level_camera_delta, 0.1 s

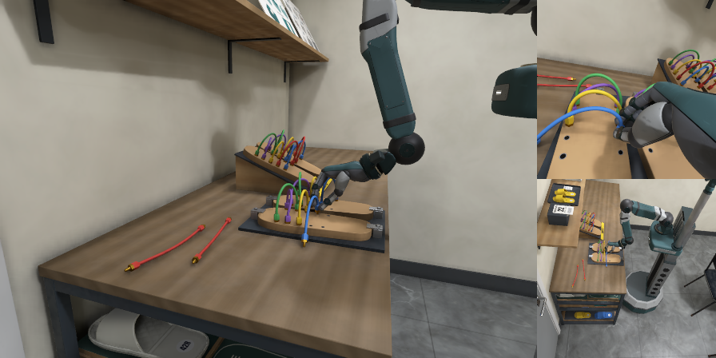R 130 252 750, -49 85 -20, -65 -20 74, 3, tips 16 38 124, 24 57 126, 6 56 126. Base. Camera 307, 0 25 97, 100 -1 0

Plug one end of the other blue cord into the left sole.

R501509501495504502497t502527488i497487495m499485493 B500500500
